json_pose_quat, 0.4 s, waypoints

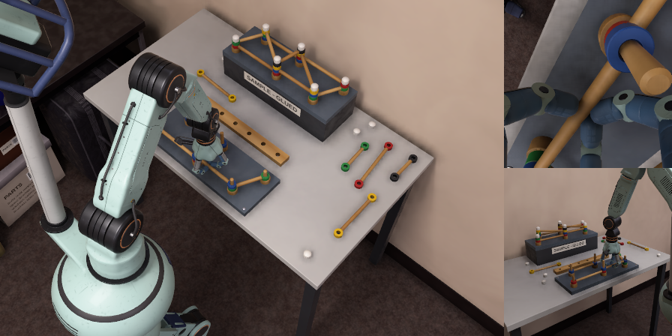R 377 98 52, 1 -1 -100, 100 5 1, 8, tips 0 -17 132, 7 7 131, -7 7 131. Base. Camera -245 -716 1576, 39 39 -83, 70 -71 -1
{"arm": {"position": [0.377, 0.098, 0.052], "rotation": [0.008, 0.691, 0.723, -0.002], "gripper": 0.008, "thumb": [0.000, -0.017, 0.132], "index": [0.007, 0.007, 0.131], "middle": [-0.007, 0.007, 0.131]}, "base": [0.000, 0.000, 0.000]}

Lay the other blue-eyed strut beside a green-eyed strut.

{"arm": {"position": [0.380, 0.096, 0.068], "gripper": 0.048, "thumb": [0.000, -0.033, 0.134], "index": [0.026, 0.016, 0.131], "middle": [-0.026, 0.017, 0.132]}}
